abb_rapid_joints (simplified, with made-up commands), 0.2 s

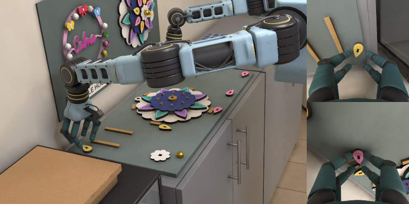R joints 68 38 -74 71 -100 73 60, 591 -205 35, 12 21 -97, -87 50 0, 22, tips 18 -18 131, 19 20 131, -19 16 131, -19 -13 131. L joints 85 40 -100 55 -86 70 92, 618 339 53, 11 -2 -99, 22 98 1, 32, tips 18 24 131, 19 -24 131, -19 -24 131, -19 24 131. Torso joints 676. Base. Camera -179 1299 747, 44 -78 -44, -89 -45 -9
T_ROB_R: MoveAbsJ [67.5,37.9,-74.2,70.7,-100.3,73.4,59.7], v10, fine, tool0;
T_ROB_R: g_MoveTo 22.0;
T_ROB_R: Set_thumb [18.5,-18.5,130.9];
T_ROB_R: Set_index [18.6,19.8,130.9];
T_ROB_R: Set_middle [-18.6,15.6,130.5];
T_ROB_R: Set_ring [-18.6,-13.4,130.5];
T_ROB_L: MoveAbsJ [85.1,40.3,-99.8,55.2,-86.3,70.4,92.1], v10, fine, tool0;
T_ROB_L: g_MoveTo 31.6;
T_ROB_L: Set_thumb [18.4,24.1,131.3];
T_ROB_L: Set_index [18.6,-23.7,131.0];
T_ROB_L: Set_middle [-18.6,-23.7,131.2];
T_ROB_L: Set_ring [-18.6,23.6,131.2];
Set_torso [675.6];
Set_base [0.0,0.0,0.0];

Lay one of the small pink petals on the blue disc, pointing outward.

T_ROB_R: MoveAbsJ [68.3,38.2,-73.9,71.5,-100.1,74.4,60.2], v30, fine, tool0;
T_ROB_R: g_MoveTo 7.0;
T_ROB_R: Set_thumb [18.5,-15.6,129.9];
T_ROB_R: Set_index [18.6,15.9,130.1];
T_ROB_R: Set_middle [-18.6,15.0,130.2];
T_ROB_R: Set_ring [-18.6,-12.5,130.1];
T_ROB_L: MoveAbsJ [85.1,40.4,-99.8,55.4,-86.2,70.4,91.6], v10, fine, tool0;
T_ROB_L: g_MoveTo 31.0;
T_ROB_L: Set_thumb [18.4,23.6,131.7];
T_ROB_L: Set_index [18.6,-24.0,131.0];
T_ROB_L: Set_middle [-18.6,-23.5,131.4];
T_ROB_L: Set_ring [-18.6,23.3,131.4];
Set_base [-0.2,0.3,0.0];
